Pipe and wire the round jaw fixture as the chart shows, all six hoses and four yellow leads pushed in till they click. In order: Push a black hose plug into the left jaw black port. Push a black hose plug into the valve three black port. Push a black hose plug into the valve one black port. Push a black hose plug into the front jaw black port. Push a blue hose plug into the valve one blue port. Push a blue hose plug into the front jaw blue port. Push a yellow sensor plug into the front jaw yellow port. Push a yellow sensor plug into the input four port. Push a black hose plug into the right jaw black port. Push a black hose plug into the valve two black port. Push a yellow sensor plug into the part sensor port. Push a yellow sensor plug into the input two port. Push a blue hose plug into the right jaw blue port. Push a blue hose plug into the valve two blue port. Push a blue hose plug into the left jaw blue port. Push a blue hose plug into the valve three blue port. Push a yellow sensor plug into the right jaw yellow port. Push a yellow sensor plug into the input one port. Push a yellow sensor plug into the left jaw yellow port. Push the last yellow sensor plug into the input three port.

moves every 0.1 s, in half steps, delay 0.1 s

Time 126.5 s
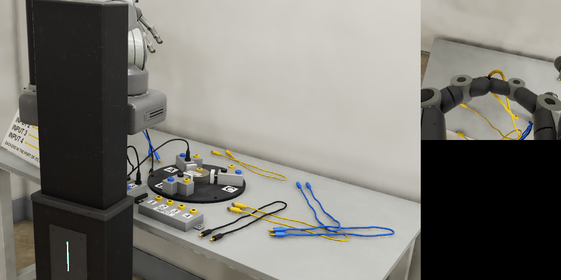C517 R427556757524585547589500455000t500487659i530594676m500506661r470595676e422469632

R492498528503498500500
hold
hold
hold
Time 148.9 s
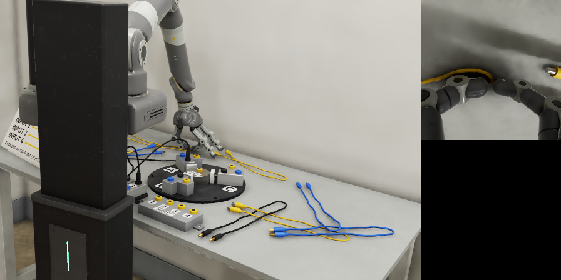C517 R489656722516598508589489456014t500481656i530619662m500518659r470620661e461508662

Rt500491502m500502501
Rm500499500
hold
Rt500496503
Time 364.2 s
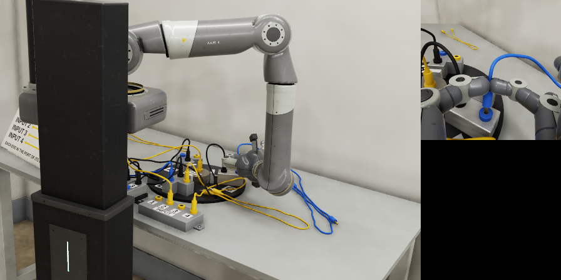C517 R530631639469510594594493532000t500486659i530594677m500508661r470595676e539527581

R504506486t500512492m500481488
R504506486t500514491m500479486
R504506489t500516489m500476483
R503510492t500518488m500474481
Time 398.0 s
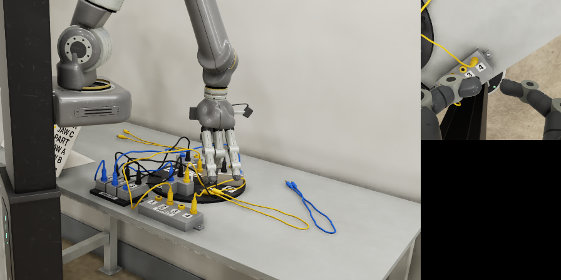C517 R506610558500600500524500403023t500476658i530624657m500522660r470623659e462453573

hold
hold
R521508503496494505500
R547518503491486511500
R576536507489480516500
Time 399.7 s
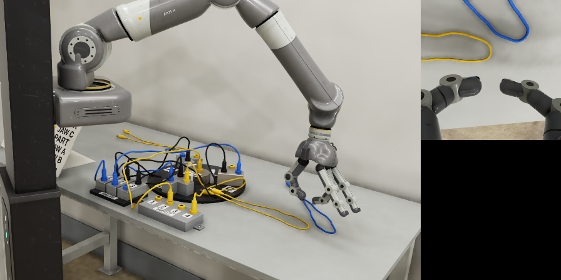C517 R576639565492599486571496430023t500476658i530624657m500522660r470623659e509502581

R504510501
R500498500
hold
hold
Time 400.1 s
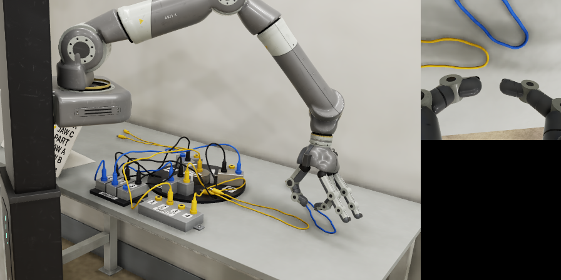C517 R576640565494599486572495430023t500476658i530624657m500522660r470623659e510503581

hold
R500520500501510498500
R499544502503522497500
R499560502503528497500
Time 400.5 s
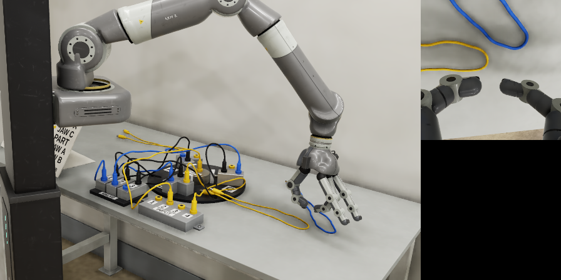C517 R576645565494599488566495425023t500476658i530624657m500522660r470623659e511506581

R500564500503526497500
R497554500503516497500
R498538499
R500518500
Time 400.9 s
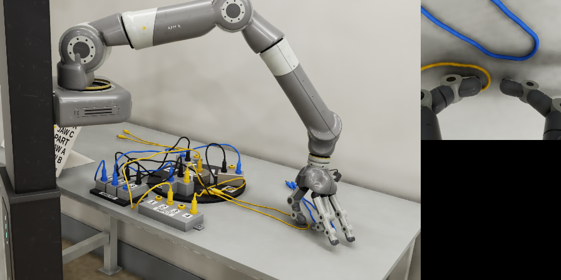C517 R576657565494599490555495417022t500476658i530624657m500522660r470623659e514515580

hold
Rt500504500m500495500r500502498
Rt500504501
Rm500495500
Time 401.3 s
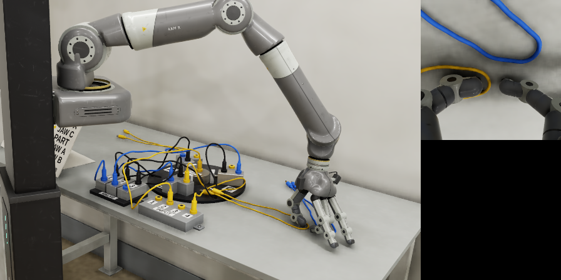C517 R576657565494599490555495417016t500479657i530624657m500518660r470622659e514515580

Rt500503501m500495500
Rt500503501m500495500
Rm500495500
Rt500503500m500495500
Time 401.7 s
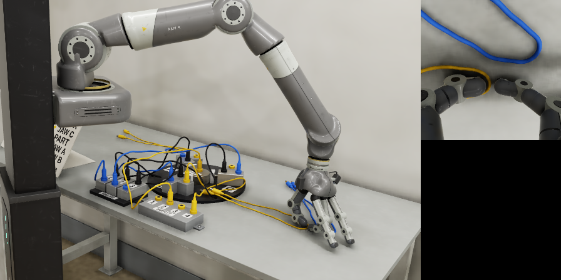C517 R576657565494599490555495417008t500482657i530624657m500513660r470622659e514515580

Rt500503500m500495500
Rt500504500m500495500
hold
Rt500504501
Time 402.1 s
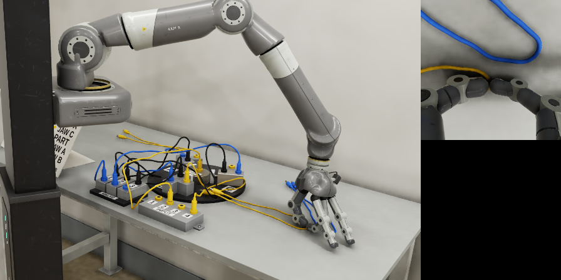C517 R576657565494599490555495417000t500486657i530624657m500508660r470622659e514515580

Rm500497500
Rt500504501m500495500
Rt500504500
Rt500503498i500499501m500494496r500502498
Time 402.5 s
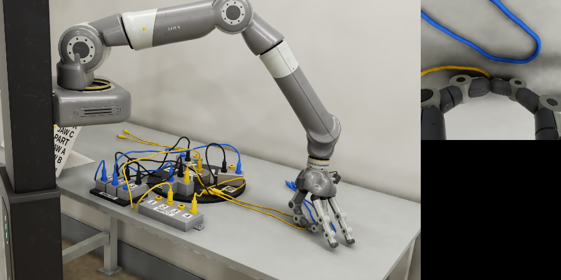C517 R576656565494599490555495417000t500487658i530624657m500507661r470622659e514515580

Rt500510494i500494505m500484489r500499501
Rt500516489i500493506m500475481r500495504
Rt500518488i500492506m500473479r500492506
Ri500492506r500491507
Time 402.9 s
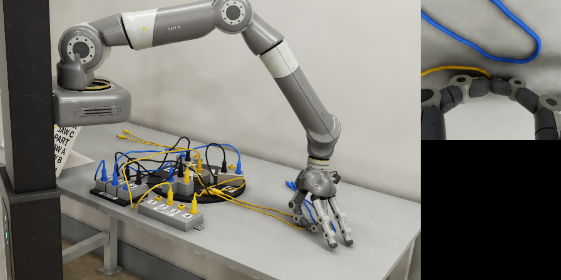C517 R576657565494599490555495417000t500488658i530618662m500507660r470617664e514515580

Ri500492506r500492506
Ri500492505r500492505
Ri500492505
Ri500492505r500495503
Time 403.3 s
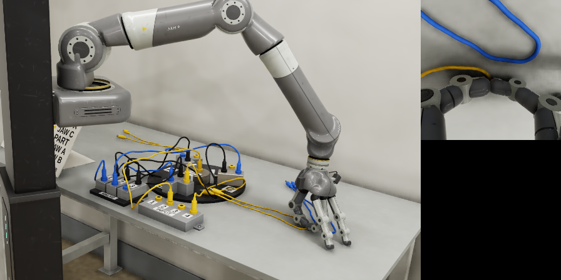C517 R576657565495599490555494417000t500488658i530613666m500507661r470607670e514515580

Ri500492505r500493504
Ri500492505r500493504
Ri500492505
Ri500492505m500472479
Ri500492505r500495502
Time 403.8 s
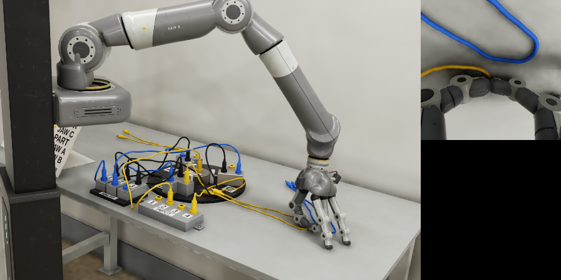C517 R576656565495599489555493417000t500488658i530611667m500507661r470603672e514515581

R497496500500500500500i500492505
R501480496497500497500i500492505r500495502
R507468485495502496500i500492505r500494503
R513468472497502495500i500491504
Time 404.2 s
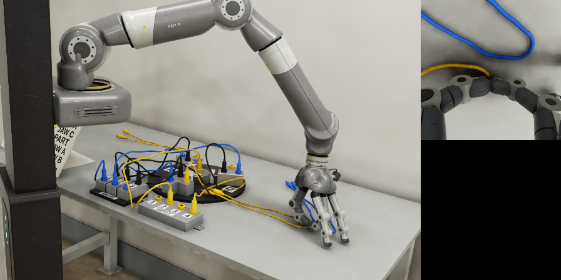C517 R577653563498599486554490417000t500488658i530603672m500506661r470598675e513511583

R518480463500504494500i500493504
R522492456502504494500i500494503
R525498453504504493500t500516490i500496502m500476482r500498501
R526498451504506493500t500512492i500495502m500480486r500496502
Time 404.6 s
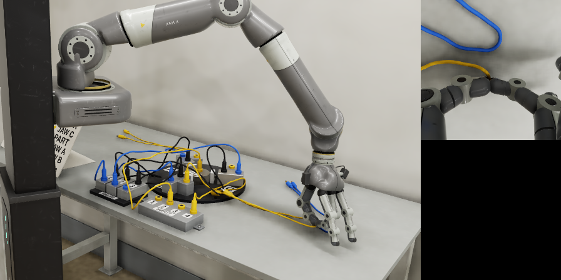C517 R582650554502599487551488415000t500488658i530595676m500506661r470594677e513511577

R526498451504506493500t500509495i500496502m500485491
R526498454504504493500t500509494i500498501r500499500
R526498454504504493500i500501500m500485490r500501499
R525500453504504493500i500502499r500502499
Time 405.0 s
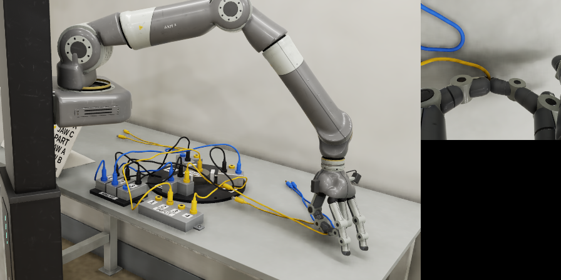C517 R588650544507599490548488413000t500488659i530592678m500507662r470592678e513513568

R522508456505506494500r500502499
R520518464507504495500r500502499
R516526472507502498500i500501499
R514530475507502498500t500511493m500482488
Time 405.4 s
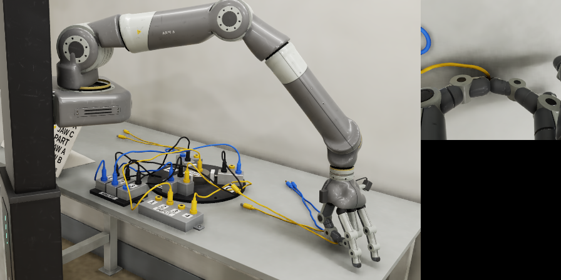C517 R592653536509599494545491411000t500488659i530594677m500507662r470594677e514520560

R510526482506502500500t500510494m500485490
R504512493503502500500
Rt500511493m500482488
Rt500513492m500480486
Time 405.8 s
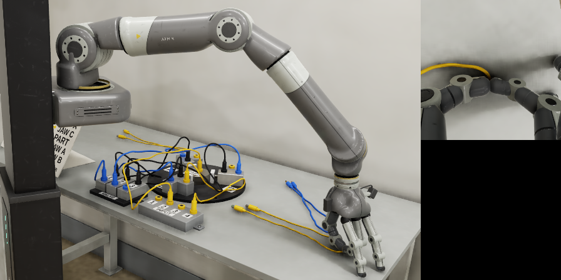C517 R594655534510599495543491410000t500488659i530594676m500507662r470595676e514524559

Rt500514490m500477483
Rt500516489m500475481
Rt500514490i500503499m500477483r500501500
Rt500505494i500513493m500490490r500510495
Rt500493498i500525485m500507497r500521488
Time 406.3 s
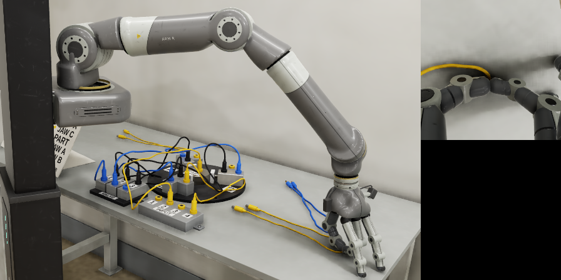C517 R593656533510599494543491410000t500488659i530598675m500507661r470598674e514524559

Rt500489499m500515499
Rt500487501i500515489m500516500r500513492
Rt500492501i500510492m500511501r500513490
R499500502r500509493
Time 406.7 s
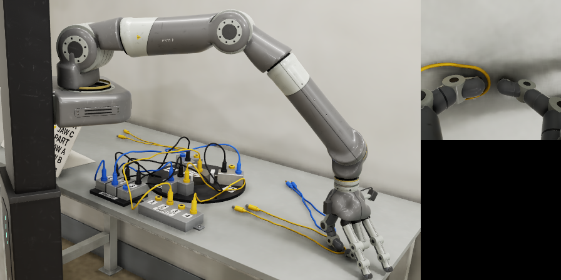C517 R593656533509599496543493410021t500477658i530621660m500521660r470620662e514524557

Ri500504497
Rm500499500
Rm500499500
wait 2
R500468500t500492500m500508500
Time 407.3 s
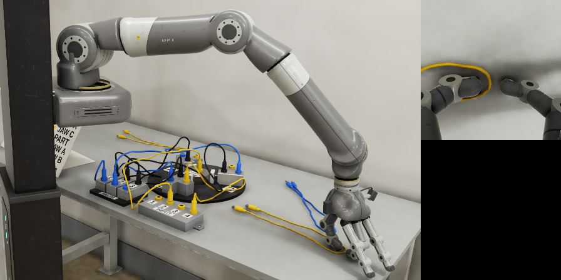C517 R593656533509600497543493410022t500476658i530625657m500521660r470625657e514524557

R499438507500502500500t500483504m500517506
R491428535498518499500t500482510m500519511
R481446565497536500500e490434557
R477480588497546500500e498460580
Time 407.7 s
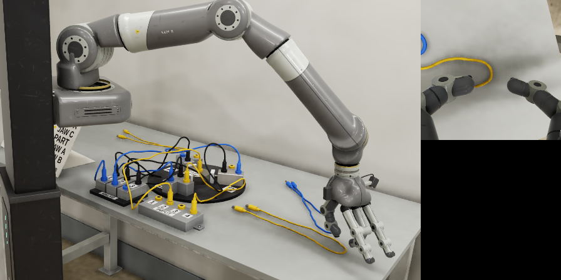C517 R592645538510599495534492406054t500461664i530625657m500538668r470625657e512511564

R472514600497552503500e503490598
R473526608496556505500t500499501e504508606
R475518613496556505500t500501500
R475508615496556507500
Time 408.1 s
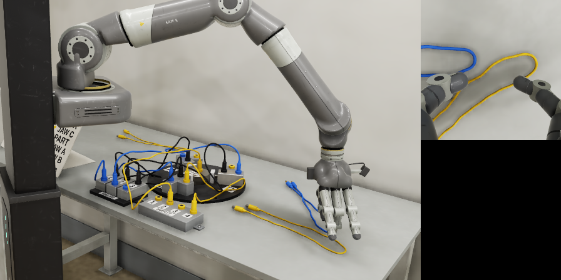C517 R586646561505599490494490401062t500456669i530625657m500542671r470625657e512510586

R479496619498556509500t500501499
R485484622501554511500t500499500
R488478619505552512500t500499500
R493476615508552512500
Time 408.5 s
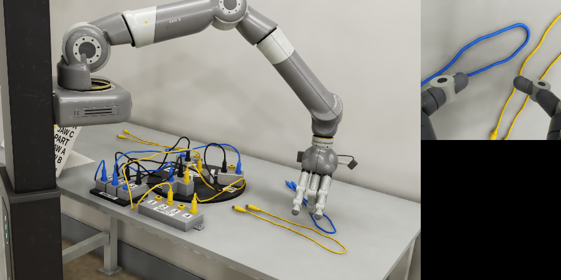C517 R582645587494599490454488412062t500457668i530625657m500542671r470625657e510514604

R500476613511552512500
R506478610514552512500
R511480607516552509500
R516480604519552506500
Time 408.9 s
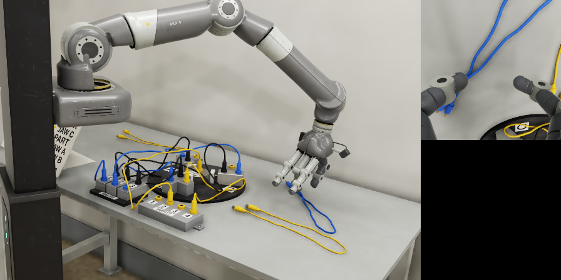C517 R582639612484599503423490437062t500456668i530625657m500542671r470625657e509519611

R518484602521552503500
R519494598523552501500
R520508591523548498500
R515530568515534497500
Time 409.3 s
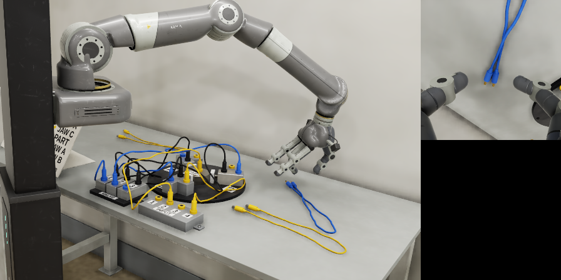C517 R586637635487596523405494471062t500456668i530625657m500542671r470625657e509522613

R510542540510520498500
R506530518507510498500
hold
hold
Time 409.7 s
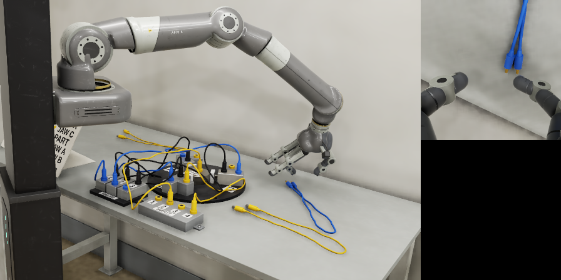C517 R588644644491595531401496484062t500456668i530625657m500542671r470625657e509526614

hold
R500520500501502498500
R499538502500506497500
R499542502498506499500
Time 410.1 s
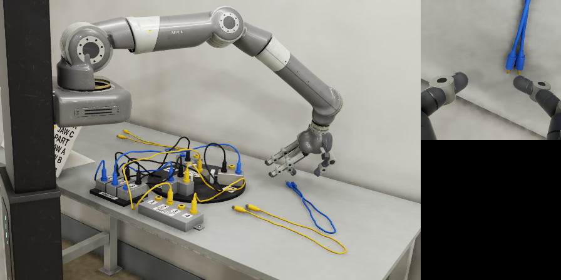C517 R587646643493595531401497486062t500456668i530625657m500542671r470625657e510528614

R502534501500502500500
R510520501
R517510502
R521508500500502500500
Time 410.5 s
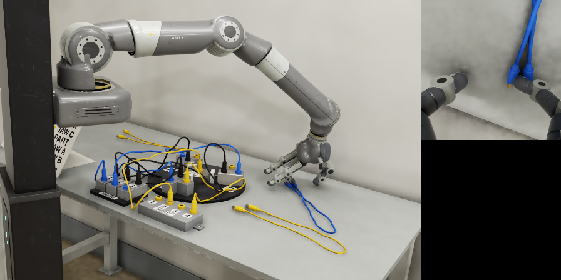C517 R589652644493595531401497487062t500456668i530625657m500542671r470625657e511535613

R521510500500508500500
R525508492500520497500
R529508485500532497500m500496500
R527508484500534497500m500495501
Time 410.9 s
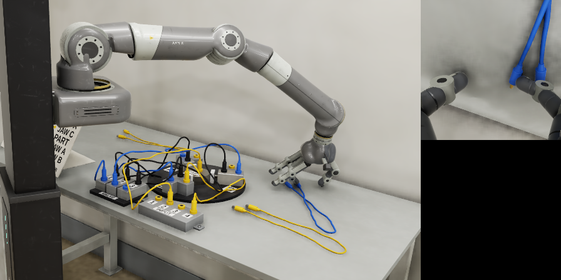C517 R593653643496595532400496498066t500456668i530625657m500545670r470625657e511538612

R524508484500528497500t500502497m500495500
R516506490500516497500t500503499i500499501m500492499r500499501
Rt500505499i500497502m500489498r500497503
R501508498i500497503m500490499r500496504
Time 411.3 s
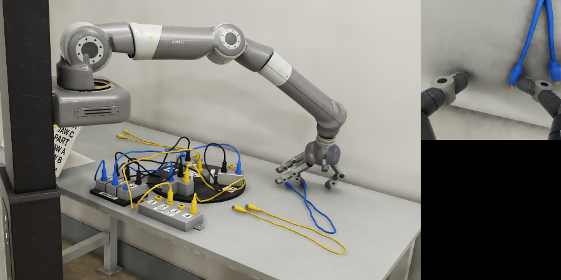C517 R597653641501595532401496515061t500458667i530624657m500542669r470625657e511538611

R497510500i500496503
R493510502i500495504m500497499
R489510504t500501500i500497502r500498501
R489512504t500501500m500499499
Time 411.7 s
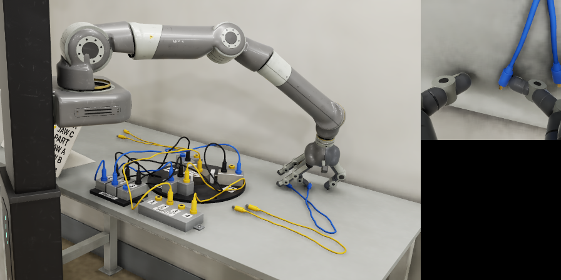C517 R597654641503595532401498515050t500461666i530616665m500534668r470621660e511536612

R490514502t500502499i500504496m500498498r500497502
R490514502t500503498i500504497m500497497r500495504
R487516502t500504498i500503497m500496497r500494505
R487514502t500504498m500496497r500495504
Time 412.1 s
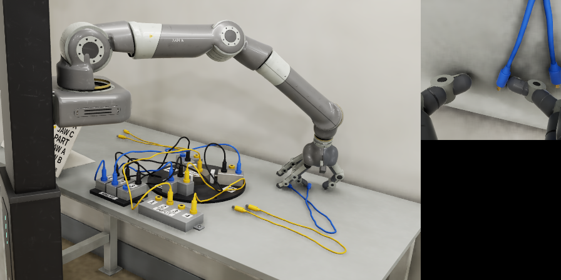C517 R596654642503595532401498515045t500463664i530616665m500531665r470616664e511536613

R489512501t500504498i500500499m500496497r500496503
R490510502t500503498m500496497
R490510502t500509493m500490492r500498501
Rm500491493
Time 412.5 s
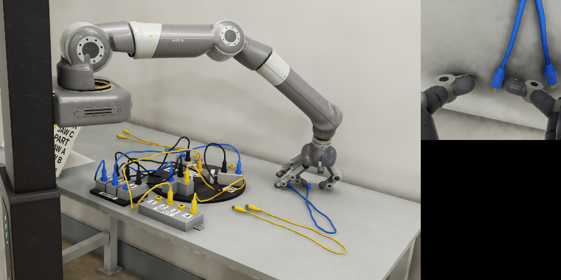C517 R594655642501595532401496515036t500467660i530614666m500526662r470612667e511536613

R493508502t500512495i500502498m500488494r500498501
Rm500492498r500498501
Ri500502498m500494499r500498501
Rt500497502i500512490m500509505r500514490
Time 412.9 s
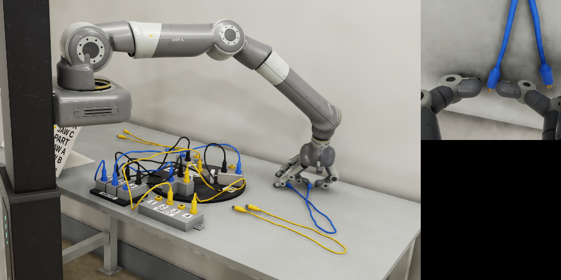C517 R593655642500595532401495515012t500479655i530613667m500514655r470609668e510535614

R499510502t500495503i500513489m500511506r500514490
Ri500513489m500511506r500513490
Ri500509492m500505502
Ri500506493m500501500
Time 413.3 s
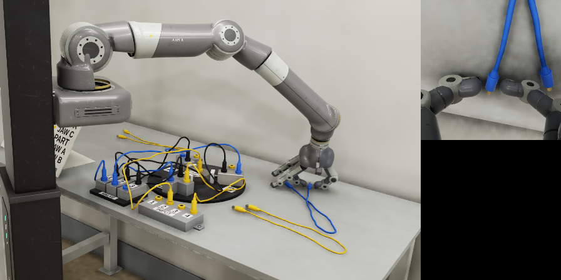C517 R593656642501595532401496515026t500475658i530624658m500524660r470623658e510535614

Ri500502498
R500498500500502500500i500499500m500499500
R497500495500508500500i500499500
R492502488500514500500i500501499
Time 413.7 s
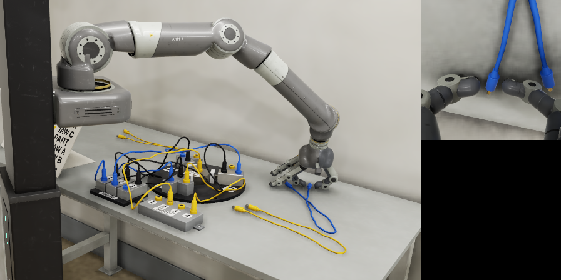C517 R593656642502595532401497516027t500474658i530624658m500524660r470625657e510533614

R490504484500518500500i500497503
R493506484498516499500i500497502e497476497
R495506490498510499500i500499501
R497508497i500500499
